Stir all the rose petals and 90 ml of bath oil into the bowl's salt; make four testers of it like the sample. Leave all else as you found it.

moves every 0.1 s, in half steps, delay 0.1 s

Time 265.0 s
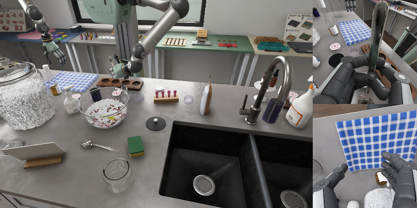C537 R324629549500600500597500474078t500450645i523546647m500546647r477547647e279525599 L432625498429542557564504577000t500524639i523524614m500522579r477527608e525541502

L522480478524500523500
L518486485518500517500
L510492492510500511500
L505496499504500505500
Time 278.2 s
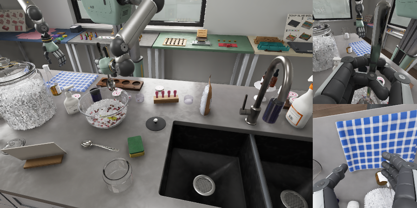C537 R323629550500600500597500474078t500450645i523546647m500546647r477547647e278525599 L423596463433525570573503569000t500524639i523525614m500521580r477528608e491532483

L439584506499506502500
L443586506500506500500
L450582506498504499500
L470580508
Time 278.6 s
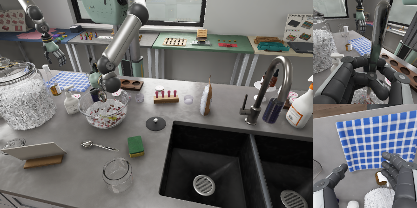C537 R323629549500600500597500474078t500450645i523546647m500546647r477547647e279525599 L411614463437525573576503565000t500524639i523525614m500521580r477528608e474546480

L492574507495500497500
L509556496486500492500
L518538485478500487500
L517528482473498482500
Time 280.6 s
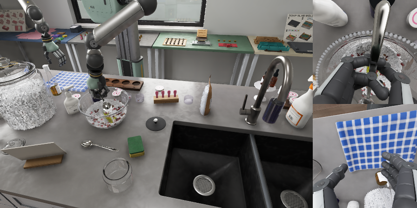C537 R323629549500600500597500474078t500450645i523546647m500546647r477547647e278525599 L417633453483599501582513555000t500524639i523525614m500521580r477528608e488528482

L508438546473492482500
L525458568482484487500
L544482588492476493500
L552494593498472499500e540498512
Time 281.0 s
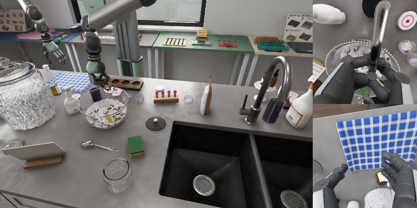C537 R323629550500600500597500474078t500450645i523546647m500546647r477547647e278525599 L420625464494599487578513561000t500524639i523525614m500521580r477528608e489522483

L556498595500472500500
L554498594500472500500
L554502594500472500500
L550522585502476501500e519516507
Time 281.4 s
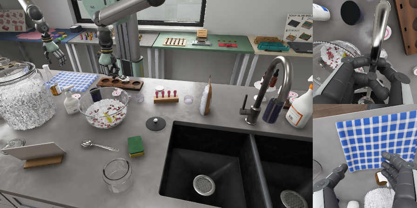C537 R324629549500600500597500474078t500450645i523546647m500546647r477547647e279525599 L433625488497599485561514578000t500524639i523525614m500521580r477528608e500523486

L544546572503480502500
Re499500497 L523574544506488506500e519558507
L507594516508496507500e524578510
L502592504507498508500e520566514
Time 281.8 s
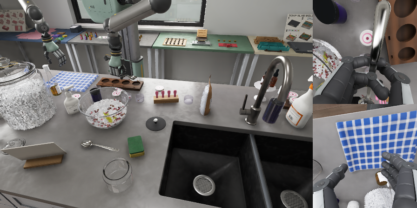C537 R323629550500600500597500474078t500450645i523546647m500546647r477547647e279525599 L439641498495599488553513584000t500524639i523525614m500521580r477528608e505535488

L501576503507500508500e517542510
L501550503503500506500e510524506
L501528503e503514502
L499510502e503508499
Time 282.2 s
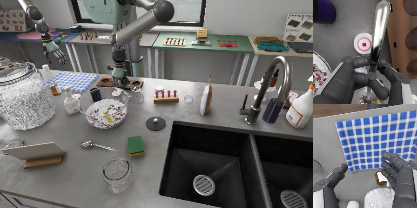C537 R324629549500600500597500474078t500450645i523546647m500546647r477547647e278525599 L439653498490599491552513585000t500524639i523525614m500521580r477528608e507542490

hold
hold
hold
hold
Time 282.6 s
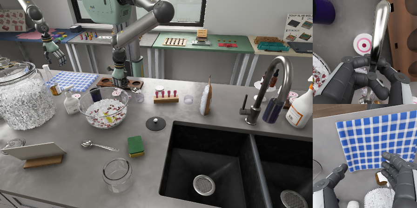C537 R323629549500600500597500474078t500450645i523546647m500546647r477547647e279525599 L439653497490599491552513585000t500524639i523525614m500521580r477528608e507542490

L501498503500500500500
hold
L500494504502500504500
L498490503506500510500
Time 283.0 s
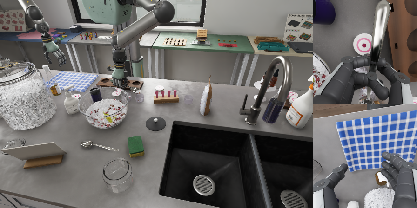C537 R323629549500600500597500474078t500450645i523546647m500546647r477547647e279525599 L439653498489599492552513585000t500524639i523525614m500521580r477528608e508542490

L497482505510500518500
L499476506516500523500
L500470504519500527500
L502468501520500530500
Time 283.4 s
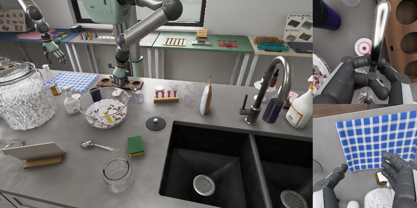C537 R324629550500600500597500474078t500450645i523546647m500546647r477547647e278525599 L438648498473596502550512586000t500524639i523525614m500521580r477528608e521540498

L504464498520500530500
L506464497520500530500
L509462496520500530500
L513462494520500530500
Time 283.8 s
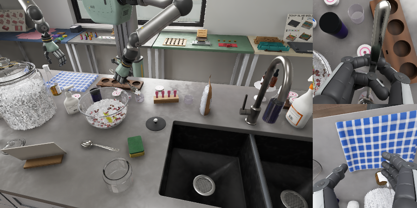C537 R324629549500600500597500474078t500450645i523546647m500546647r477547647e279525599 L438640498451586515547511587000t500524639i523525614m500521580r477528608e532538509

L516462493520498530500
L517464494520500530500
L519464491521500531500
L520466489521500531500
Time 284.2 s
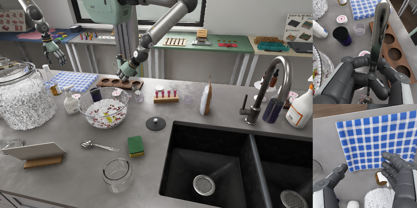C537 R324629549500600500597500474078t500450645i523546647m500546647r477547647e279525599 L442632495433569527544509589000t500524639i523525614m500521580r477528608e538537517

L521468487520500530500
L523470484520500530500
L525474485520500530500
L528476484520498530500
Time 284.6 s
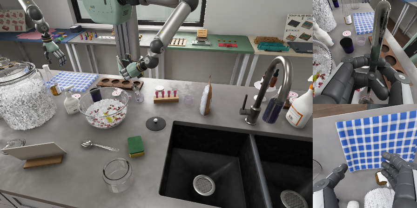C537 R324629549500600500597500474078t500450645i523546647m500546647r477547647e279525599 L448625492419547535543506590000t500524639i523525614m500521580r477528608e539537518

L528478484520498530500
L525480485517500526500
L520486489512500519500
L513492494509500512500
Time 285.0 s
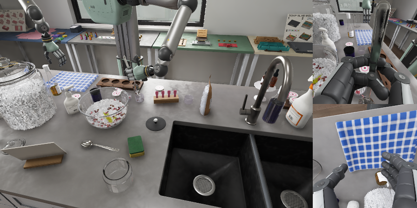C537 R324629549500600500597500474078t500450645i523546647m500546647r477547647e279525599 L454621488412527539542503591000t500524639i523525614m500521580r477528608e537539515

L504496500503500506500
hold
hold
hold
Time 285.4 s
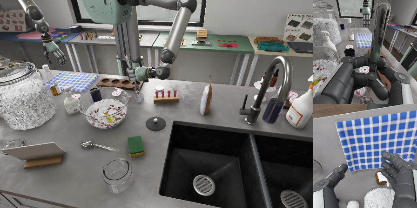C537 R324629549500600500597500474078t500450645i523546647m500546647r477547647e279525599 L454621488411523540542503591000t500524639i523525614m500521580r477528608e537540515

hold
hold
hold
L501488503
